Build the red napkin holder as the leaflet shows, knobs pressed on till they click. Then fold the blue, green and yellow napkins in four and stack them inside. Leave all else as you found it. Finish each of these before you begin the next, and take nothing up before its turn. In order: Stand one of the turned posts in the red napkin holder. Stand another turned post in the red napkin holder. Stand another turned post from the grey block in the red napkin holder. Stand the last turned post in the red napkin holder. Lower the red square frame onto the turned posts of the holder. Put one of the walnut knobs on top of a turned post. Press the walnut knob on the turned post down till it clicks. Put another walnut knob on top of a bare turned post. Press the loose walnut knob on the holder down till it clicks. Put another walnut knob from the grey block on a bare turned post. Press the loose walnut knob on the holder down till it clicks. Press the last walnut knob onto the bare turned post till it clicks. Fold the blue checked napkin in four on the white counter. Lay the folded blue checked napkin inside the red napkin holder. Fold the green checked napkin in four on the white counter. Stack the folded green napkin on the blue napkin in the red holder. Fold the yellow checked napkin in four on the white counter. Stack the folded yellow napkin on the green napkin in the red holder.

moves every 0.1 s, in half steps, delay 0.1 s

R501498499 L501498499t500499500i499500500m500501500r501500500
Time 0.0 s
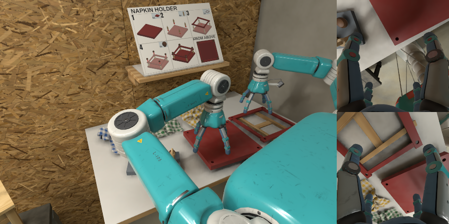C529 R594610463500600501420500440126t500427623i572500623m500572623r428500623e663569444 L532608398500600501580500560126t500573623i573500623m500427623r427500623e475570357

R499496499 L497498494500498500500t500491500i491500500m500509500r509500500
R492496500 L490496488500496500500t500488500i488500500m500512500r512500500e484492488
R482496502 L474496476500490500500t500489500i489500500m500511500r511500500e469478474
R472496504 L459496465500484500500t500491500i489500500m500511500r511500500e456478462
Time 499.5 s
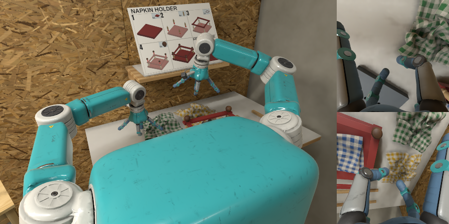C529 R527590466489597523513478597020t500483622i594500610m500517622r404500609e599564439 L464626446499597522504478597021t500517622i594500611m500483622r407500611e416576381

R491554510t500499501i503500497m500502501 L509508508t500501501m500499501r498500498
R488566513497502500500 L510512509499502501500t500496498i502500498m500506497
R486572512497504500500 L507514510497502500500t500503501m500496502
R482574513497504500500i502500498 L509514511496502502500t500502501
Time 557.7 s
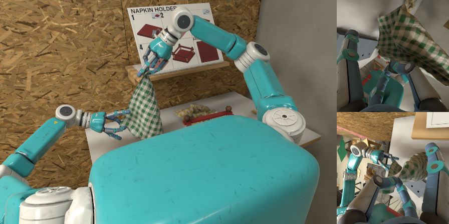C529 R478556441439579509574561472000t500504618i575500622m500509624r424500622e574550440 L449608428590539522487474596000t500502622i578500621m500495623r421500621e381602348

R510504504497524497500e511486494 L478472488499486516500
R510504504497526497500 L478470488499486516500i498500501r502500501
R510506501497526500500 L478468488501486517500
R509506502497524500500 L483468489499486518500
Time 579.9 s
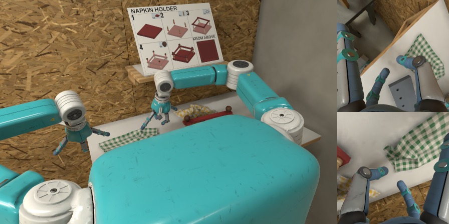C529 R485619454487595528435471570029t500479623i596500609m500521623r404500608e565566444 L418611403482591538453458578022t500518623i590500614m500482623r408500612e374562335

R483502495503476494500m500512500 L501498499
R479502494502470491500t500494500
R476502494502468489500
R476504494504468490500
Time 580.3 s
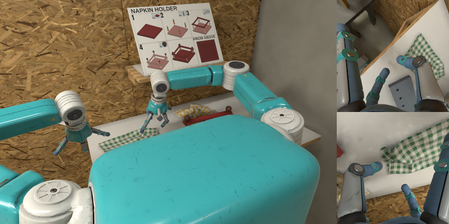C529 R481620453487596526419475553055t500466623i596500609m500534623r404500608e560567443 L418611403482591538453458578022t500518623i590500614m500482623r408500612e374562335

R476504494502466491500
R476504494502466491500
R476502494502468491500
R477504492501468490500
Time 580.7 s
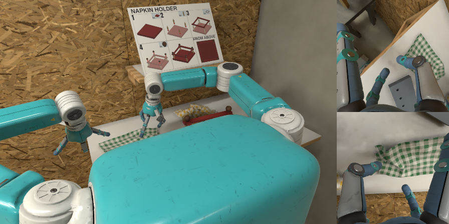C529 R476621452488596525408480534056t500465623i596500609m500534623r404500608e556568443 L418611403482591538453458578022t500518623i590500614m500482623r408500612e374562335

R479504494501468490500
R477506495502466491500e474500493
R476510497501466493500e474500493
R477512498500468492500
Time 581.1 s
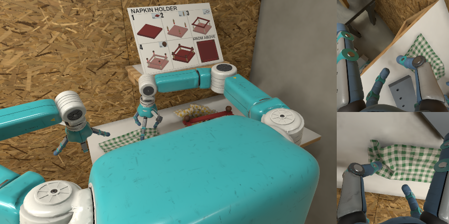C529 R471623451489597523401486509056t500465623i596500609m500534623r404500608e550568441 L418611403482591537453459578022t500518623i590500614m500482623r408500612e374563335

R477512498500468492500
R479514499500466492500
R477514498501466493500
R477514498500466494500
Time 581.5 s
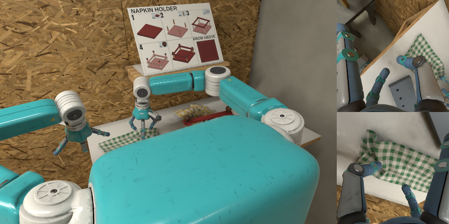C529 R465627451490598519402494482056t500465623i596500609m500534623r404500608e543571439 L418611403482591538453458578022t500518623i590500614m500482623r408500612e374563335

R477512498498468493500
R477514498500468492500
R477518501500468492500
R480524504497472492500
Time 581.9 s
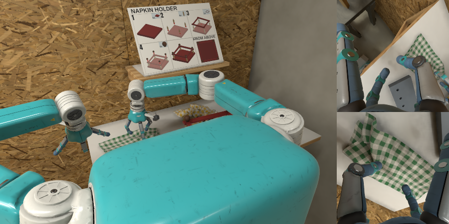C529 R460630451492598516408499461056t500465623i596500609m500534623r404500608e538573437 L418611403482591538453458578022t500518623i590500614m500482623r408500612e374563335

R483528504495478493500
R487526505496484496500
R493518505497490497500
R499508501499496499500
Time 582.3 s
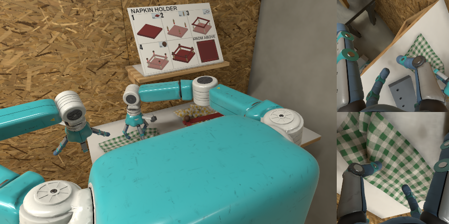C529 R457637452494599511415501447056t500465623i596500609m500534623r404500608e531578434 L418611403482591538453458578022t500518623i590500614m500482623r408500612e374563335

hold
hold
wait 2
R499496499
hold
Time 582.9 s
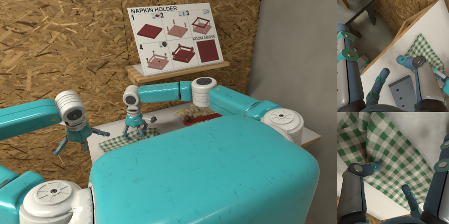C529 R457638452494599511415501447056t500465623i596500609m500534623r404500608e531578434 L418611403482591538453458578022t500518623i590500614m500482623r408500612e374563335

hold
R501496499
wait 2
R500500500499500499500
R500504503496500499500
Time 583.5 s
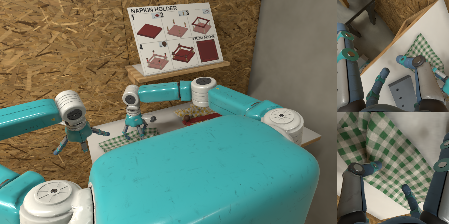C529 R457638453495599511415501447056t500465623i596500609m500534623r404500608e531578433 L418611403482591538453458578022t500518623i590500614m500482623r408500612e374563335

R497512503493500496500
R497516503491500495500
R497518503490500496500
R500514503490500496500
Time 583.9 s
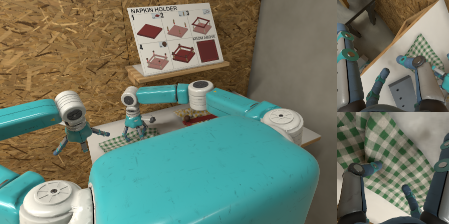C529 R456641453498600504416500446056t500465623i596500609m500534623r404500608e527582431 L418611403482591538453458578022t500518623i590500614m500482623r408500612e374563335

R500510503
R499506499497498497500
hold
hold
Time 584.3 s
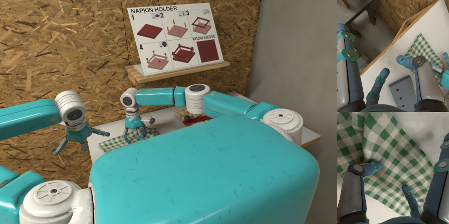C529 R456644453500600500416500446056t500465623i596500609m500534623r404500608e524583429 L418611403482591538453458578022t500518623i590500614m500482623r408500612e374563335

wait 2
R501500499
R501504499
R501506499
R501506499
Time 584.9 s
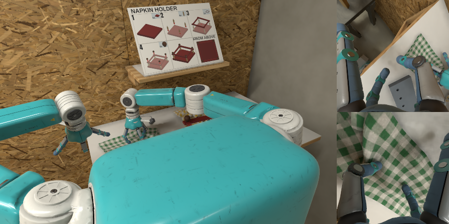C529 R456644454500600501416500446056t500465623i596500609m500534623r404500608e524584429 L418611403482591538453458578022t500518623i590500614m500482623r408500612e374563335

R501504499
R501506499
hold
Rm500501500
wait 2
Rt500505500m500496500
hold
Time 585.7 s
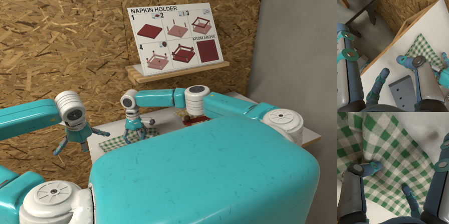C529 R456645454500600501416500446056t500465623i596500609m500535623r404500608e524584429 L418611403482591538453458578022t500518623i590500614m500482623r408500612e374563335

hold
Rt500505500m500496500
Rm500496500
Rt500504500
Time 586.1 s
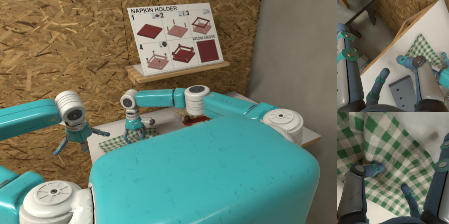C529 R456645454500600501416500446047t500471623i596500609m500531622r404500608e524584429 L418611403482591538453458578022t500518623i590500614m500482623r408500612e374563335

Rt500504501m500496501
Rt500504501
Rt500504501m500497501
Rt500505500m500496500
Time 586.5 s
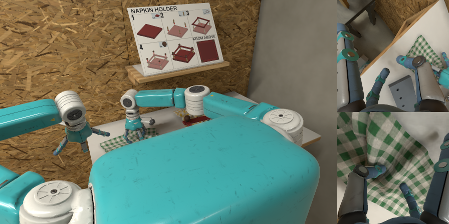C529 R456645454500600501416500446040t500475623i596500609m500528623r404500608e524584429 L418611403482591538453458578022t500518623i590500614m500482623r408500612e374563335

Rt500505500m500495500
Rt500505500m500495500
R501504499t500505500m500496500
Rt500504500m500496500
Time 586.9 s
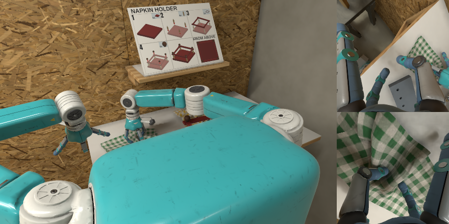C529 R456645454500600501416500446029t500481623i596500609m500523623r404500608e524584429 L418611403482591538453458578022t500518623i590500614m500482623r408500612e374563335

Rt500504500m500496500
Rt500504501
R501506499m500496501
Rt500504501
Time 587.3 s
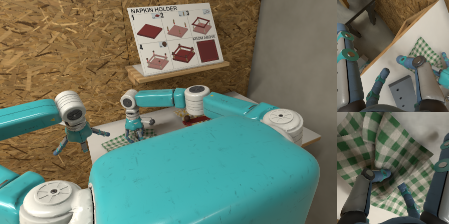C529 R456645454500600501416500446019t500486623i596500609m500519622r404500608e524584429 L418611403482591538453458578022t500518623i590500614m500482623r408500612e374563335

Rt500504501m500496501
Rt500504500m500496500
R501504499t500504500m500496500
Rt500504500m500496500
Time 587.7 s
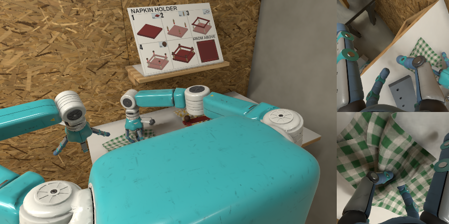C529 R456645453500600501416500446009t500492623i596500609m500514623r404500608e524584429 L418611403482591538453458578022t500518623i590500614m500482623r408500612e374563335

Rm500496500
R501506499t500504500m500496500
Rm500499500
R503506500t500515490i498500501m500478486r502500502
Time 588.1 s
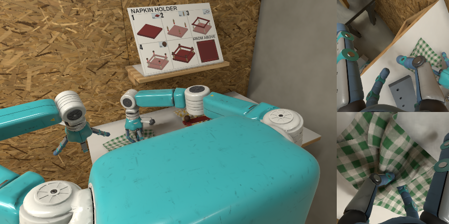C529 R456645453500600501416500446004t500495623i596500609m500512623r404500608e524584429 L418611403482591538453458578022t500518623i590500614m500482623r408500612e374563335

Rt500528476i496500504m500461465r505500504
Rt500534463i495500504m500456446
Rt500533464i495500504r505500504
Ri495500504m500456448r505500504
